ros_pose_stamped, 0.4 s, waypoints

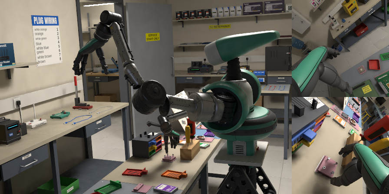R 454 -399 76, 1 -1 -100, -10 -100 1, 74, tips 15 2 125, 24 91 125, 6 91 125, -10 40 66, -21 39 59. L 482 331 625, 0 0 -100, -100 1 0, 96, tips 15 12 123, 21 -106 124, 4 -106 125, -13 -107 122, -28 -104 102. Base. Camera -269 1522 763, 40 -90 -18, -92 -40 -6
right_pose: {position: {x: 0.4538, y: -0.3992, z: 0.0758}, orientation: {x: 0.999, y: -0.048, z: 0.005, w: 0.003}}
right_gripper: {position: 0.0738}
right_thumb: {thumb_x: 0.0148, thumb_y: 0.0025, thumb_z: 0.1246}
right_index: {index_x: 0.0237, index_y: 0.0914, index_z: 0.1252}
right_middle: {middle_x: 0.0060, middle_y: 0.0912, middle_z: 0.1253}
right_ring: {ring_x: -0.0099, ring_y: 0.0399, ring_z: 0.0657}
right_little: {little_x: -0.0214, little_y: 0.0390, little_z: 0.0592}
left_pose: {position: {x: 0.4821, y: 0.3307, z: 0.6246}, orientation: {x: 0.704, y: -0.710, z: 0.001, w: 0.002}}
left_gripper: {position: 0.0960}
left_thumb: {thumb_x: 0.0151, thumb_y: 0.0120, thumb_z: 0.1231}
left_index: {index_x: 0.0211, index_y: -0.1057, index_z: 0.1242}
left_middle: {middle_x: 0.0040, middle_y: -0.1062, middle_z: 0.1253}
left_ring: {ring_x: -0.0125, ring_y: -0.1069, ring_z: 0.1216}
left_little: {little_x: -0.0281, little_y: -0.1044, little_z: 0.1022}
base: {forward: 0.0000, left: 0.0000, turn_left: 0.000}

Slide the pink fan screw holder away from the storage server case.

right_pose: {position: {x: 0.4647, y: -0.4008, z: 0.0209}, orientation: {x: 0.999, y: -0.052, z: 0.002, w: 0.004}}
right_gripper: {position: 0.0740}
right_thumb: {thumb_x: 0.0152, thumb_y: 0.0023, thumb_z: 0.1245}
right_index: {index_x: 0.0236, index_y: 0.0917, index_z: 0.1252}
right_middle: {middle_x: 0.0059, middle_y: 0.0914, middle_z: 0.1253}
right_ring: {ring_x: -0.0099, ring_y: 0.0401, ring_z: 0.0656}
right_little: {little_x: -0.0213, little_y: 0.0391, little_z: 0.0593}
left_pose: {position: {x: 0.4823, y: 0.3308, z: 0.6242}, orientation: {x: 0.704, y: -0.710, z: 0.001, w: 0.002}}
base: {forward: -0.0001, left: 0.0001, turn_left: 0.000}
